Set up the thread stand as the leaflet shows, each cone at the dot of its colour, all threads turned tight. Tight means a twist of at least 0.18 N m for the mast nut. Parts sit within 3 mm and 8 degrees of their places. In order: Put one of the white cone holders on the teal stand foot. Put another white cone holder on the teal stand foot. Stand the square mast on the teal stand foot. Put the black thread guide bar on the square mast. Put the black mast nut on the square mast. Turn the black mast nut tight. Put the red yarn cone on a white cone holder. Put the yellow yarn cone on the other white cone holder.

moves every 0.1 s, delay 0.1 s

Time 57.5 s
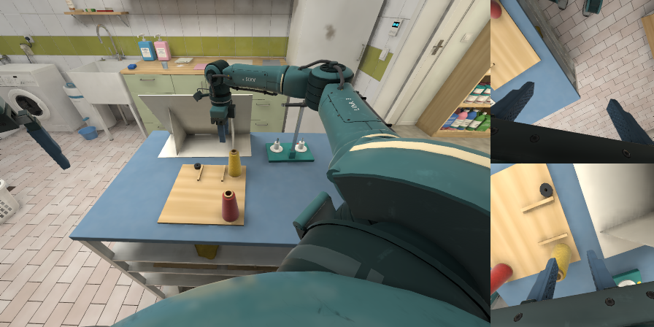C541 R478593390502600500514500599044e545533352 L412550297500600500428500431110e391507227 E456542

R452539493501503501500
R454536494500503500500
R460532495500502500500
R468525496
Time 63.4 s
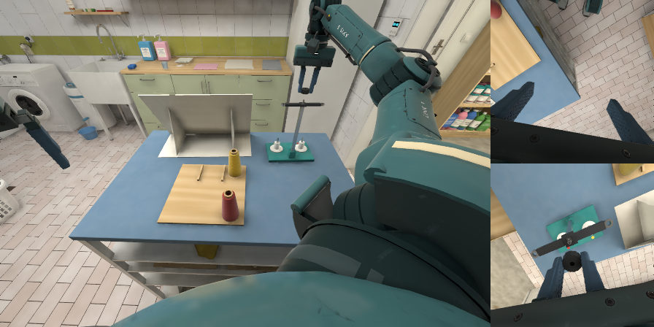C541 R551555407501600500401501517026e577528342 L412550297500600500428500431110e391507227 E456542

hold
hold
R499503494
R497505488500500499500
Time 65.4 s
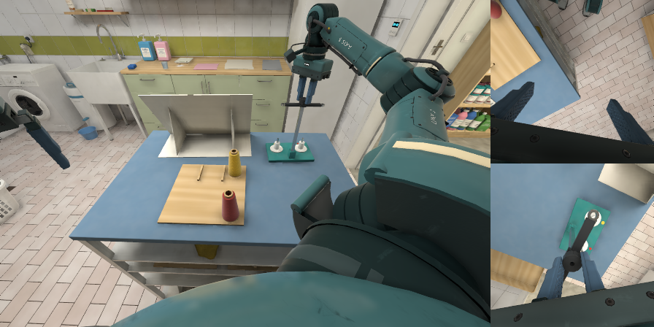C541 R550561402502600500451501587026e582532339 L412550297500600500428500431110e391507227 E456542

R500501500500562500500
R500501500500562500500
R500501500501563500500
R500501500501562500500
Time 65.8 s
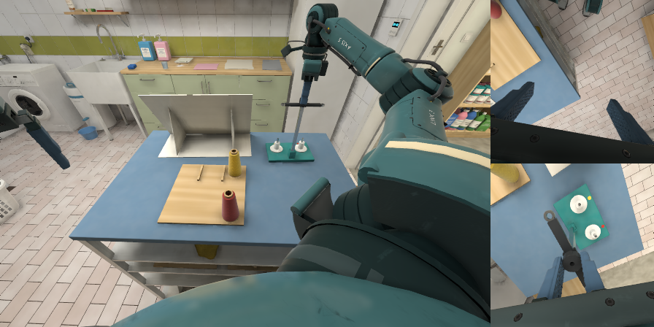C541 R550561401502600500538499593026e582532339 L412550297500600500428500431110e391507227 E456542

R500501501501562501500
R501501501501563501500e501498499
R501501501500562500500
R500501500500561500500
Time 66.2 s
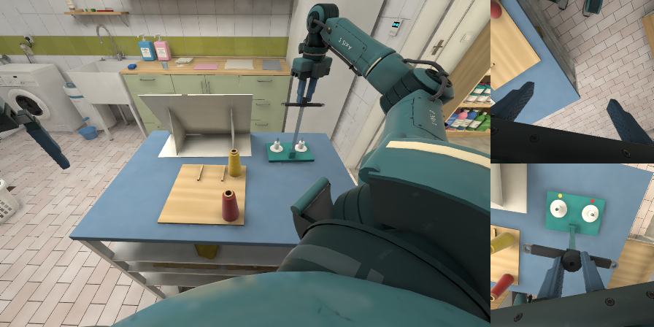C541 R550561402502600501596498529026e582532339 L412550297500600500428500431110e391507227 E456542

R500501500500563500500
R500501500500562500500
R500501500500563500500
R500501500500563500500
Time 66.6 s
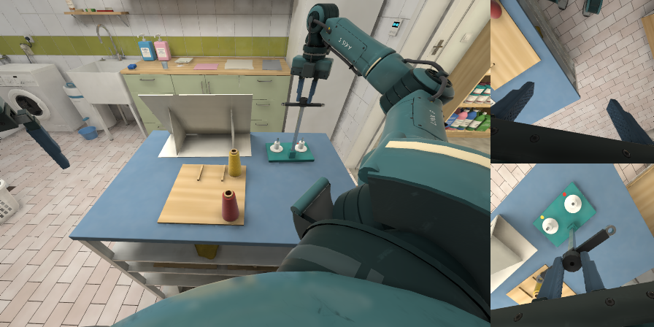C541 R550561401502600500583499444026e582532339 L412550297500600500428500431110e391507227 E456542

R500501500500562500500
R500501500500563500500e500496499
R500501501500562500500
R501501501501563500500
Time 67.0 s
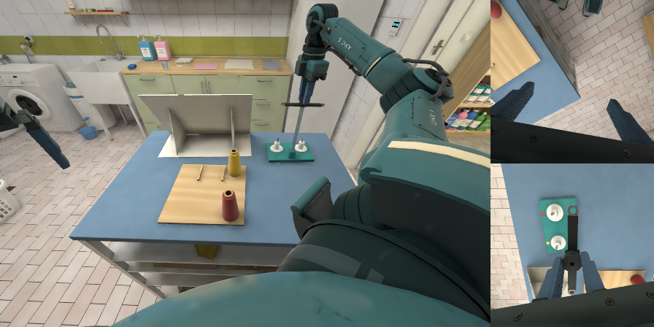C541 R550561401502600500508500400026e582532339 L412550297500600500428500431110e391507227 E456542

R500501500501562500500
R500501500501559501500
R500501500500537501500
R500501501500515500500
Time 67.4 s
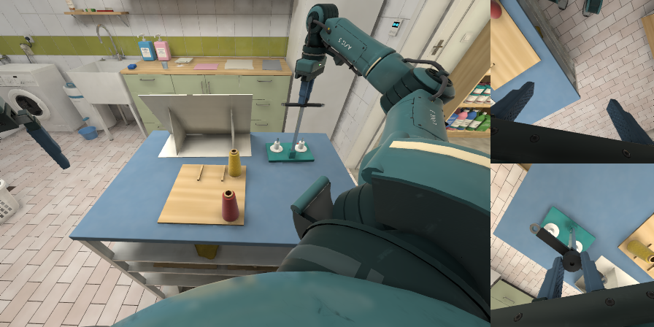C541 R550561401502600501431502428026e582532339 L412550297500600500428500431110e391507227 E456542

hold
R500501500500500500500
hold
R501501500500500500510
hold
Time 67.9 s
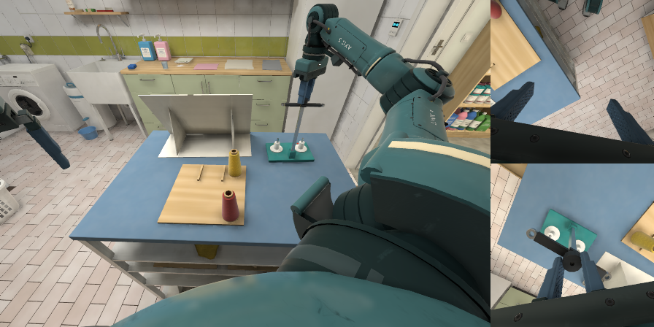C541 R550561401502600500427502431026e582532339 L412550297500600500428500431110e391507227 E456542

hold
hold
R500500500500496500500
R500500500500475500500
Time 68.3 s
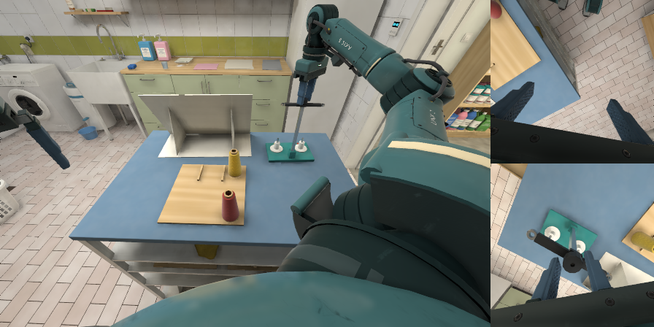C541 R550561401502600500427502431036e582532338 L412550297500600500428500431110e391507227 E456542

R500500500500452500500
R500500500500440500500
R500500500500437500500
R500500500500438500500
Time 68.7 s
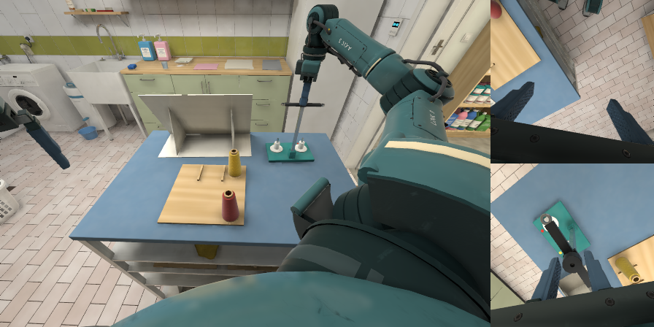C541 R550561401502600500475501403036e582532338 L412550297500600500428500431110e391507227 E456542

R500500500500438499500
R500500501500438499500
R499500501500437500500e499497500
R500500500500437500500
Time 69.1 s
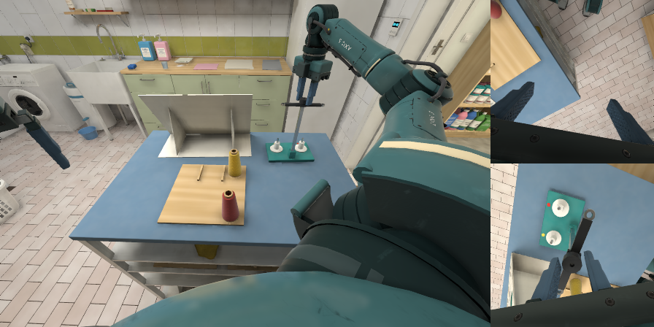C541 R550561401502600501550499414036e582533339 L412550297500600500428500431110e391507227 E456542

R500499500500437500500
R500500500500439500500
R500500500500437500500
R500500500500438499500
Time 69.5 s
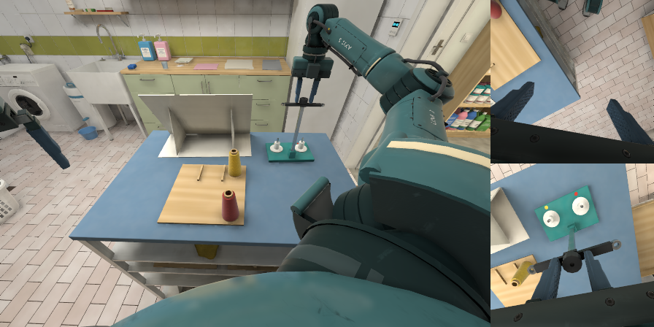C541 R550561402502600501600498497036e582532339 L412550297500600500428500431110e391507227 E456542

R500500500500438499500
R499500500500437500500
R500500500499437500500e500498499
R500500500500438500500
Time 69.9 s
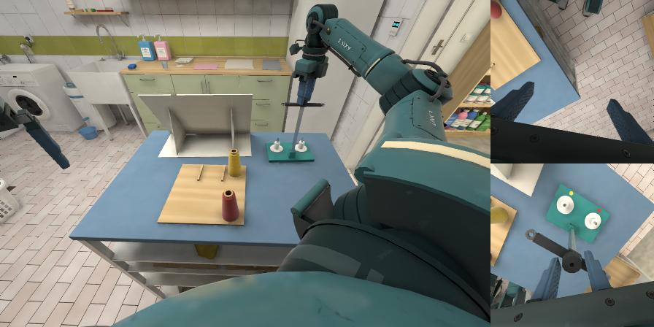C541 R550561402502600501573498569036e582532339 L412550297500600500428500431110e391507227 E456542

R500500500500438500500
R500501500500439499500
R500500500500439499500
R500500500500437500500
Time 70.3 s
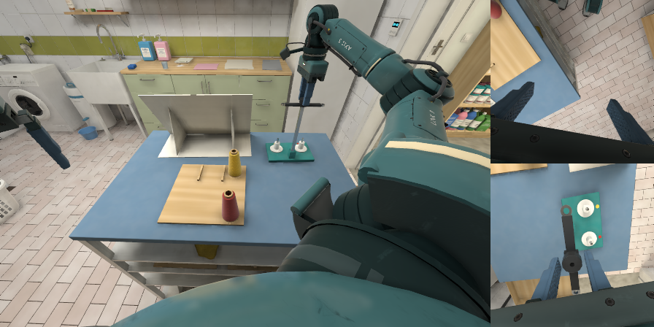C541 R550561402502600501481500598036e582532338 L412550297500600500428500431110e391507227 E456542

R500500499499438500500e500497499
R500500500499438500500
R500499500500437500500
R500500500500438499500
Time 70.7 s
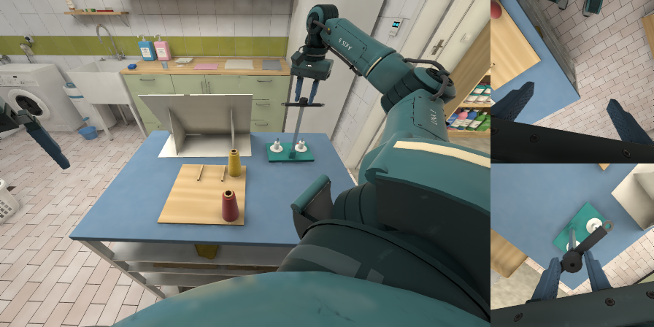C541 R550561402502600500411501546036e582532338 L412550297500600500428500431110e391507227 E456542

R500500500500442499500
R500500500500462500500
R500500500500485500500
hold
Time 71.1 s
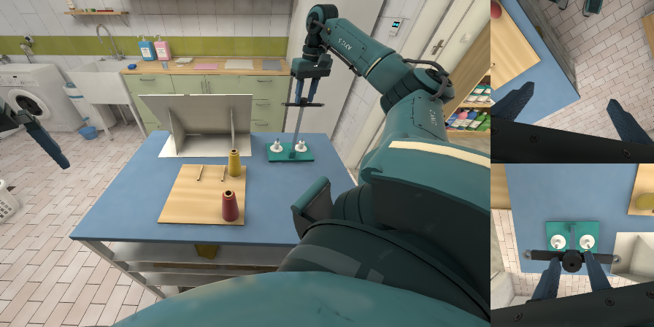C541 R550561401502600501404502472036e582532338 L412550297500600500428500431110e391507227 E456542

hold
R500500500500500500464
hold
hold
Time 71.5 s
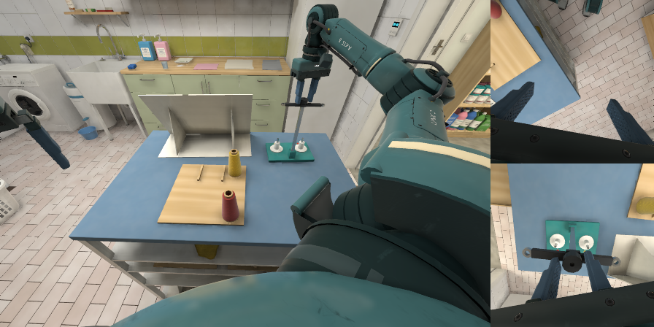C541 R550561401502600501405502470035e582532338 L412550297500600500428500431110e391507227 E456542

hold
R500500500500504500500
R500500500500525500500
R500500500500548500500
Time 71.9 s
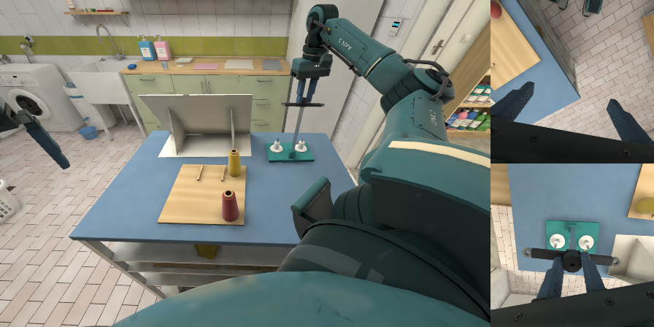C541 R550561401502600501404502470027e582532338 L412550297500600500428500431110e391507227 E456542

R500500500500560500500
R500500500500562501500
R500500500500562501500e501498498
R500500500501561500500
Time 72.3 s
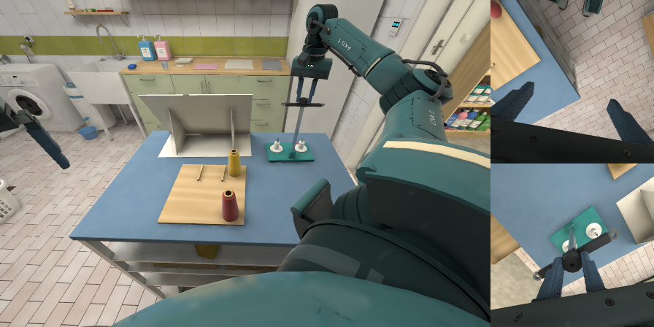C541 R550561401502600500412502547027e582532339 L412550297500600500428500431110e391507227 E456542

R500500500501563500500
R500501500501563501500
R500501500501562501500
R500501501501563500500
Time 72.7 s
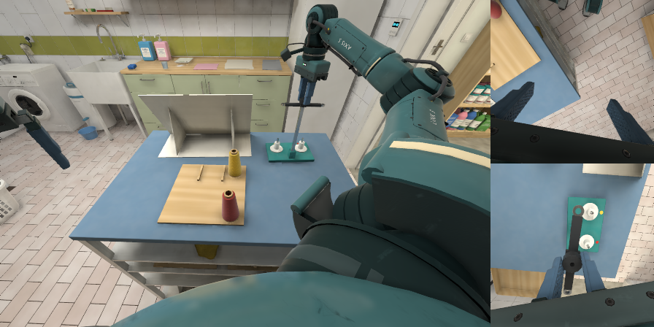C541 R550561401502600500470501595027e582532338 L412550297500600500428500431110e391507227 E456542

R500501501501563500500
R500501501501562500500
R501501500501563500500
R501501500501562500500e501498499
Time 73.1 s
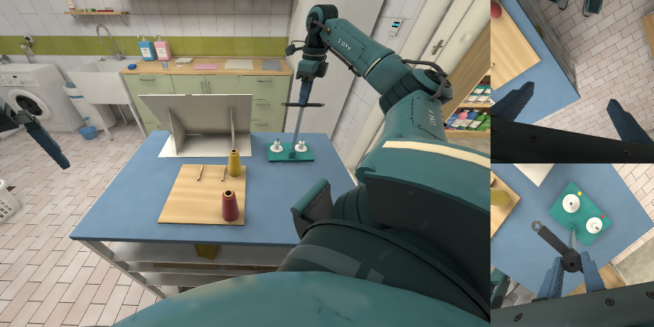C541 R550561401502600500565499576027e582532339 L412550297500600500428500431110e391507227 E456542

R500501501501562500500
R500501501501562500500
R500501500500562500500
R500501500500562500500
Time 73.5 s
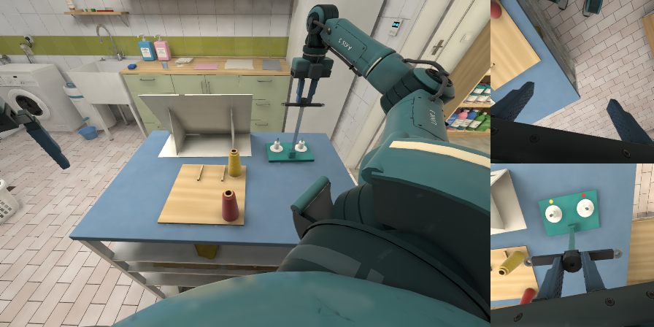C541 R550561402502600500600498508027e582532338 L412550297500600500428500431110e391507227 E456542

R500501500500562500500
R500501500500563500500
R500501500500563500500
R500501500500562500500e500497499
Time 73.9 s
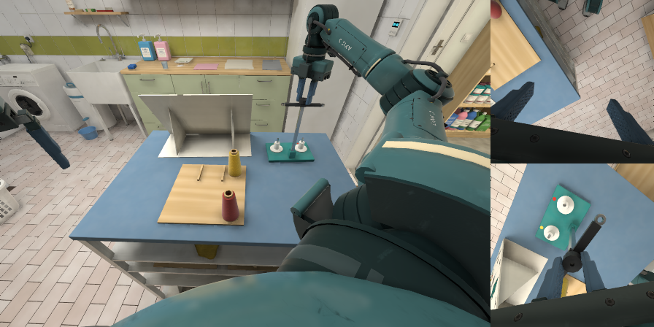C541 R550561401502600500569499427027e582532339 L412550297500600500428500431110e391507227 E456542

R500501500500562500500
R500501501500563500500
R500501501500562500500
R500501500500558500500
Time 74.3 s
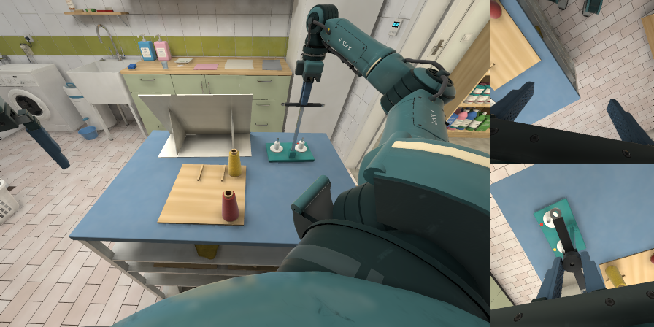C541 R550561402502600500475501403027e582532339 L412550297500600500428500431110e391507227 E456542

R500501500501538500500
R501501500500515500500
hold
R500501500500500500500
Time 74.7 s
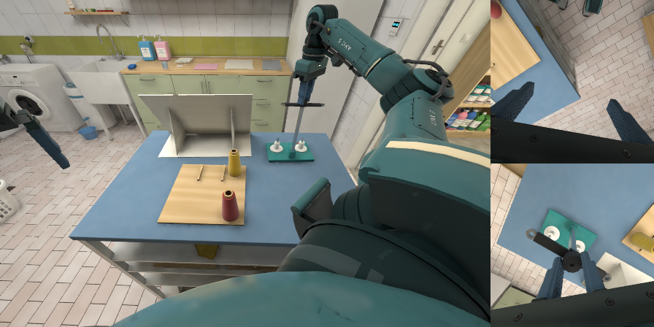C541 R550561401502600500427502431027e582532339 L412550297500600500428500431110e391507227 E456542

hold
hold
R500501501500500500510
R500501501500500500509
hold
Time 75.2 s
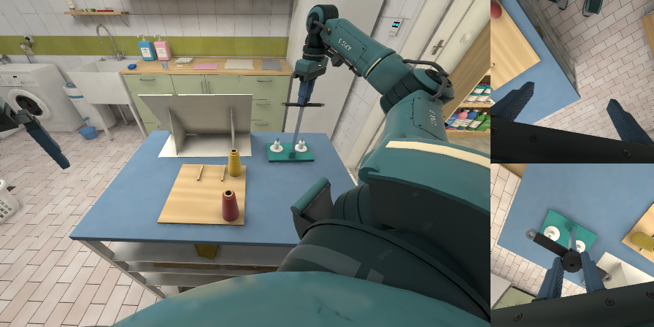C541 R550561401502600500427502431027e582532339 L412550297500600500428500431110e391507227 E456542

hold
R500499500500496500500
R500499500500476500500
R500500500500455500500
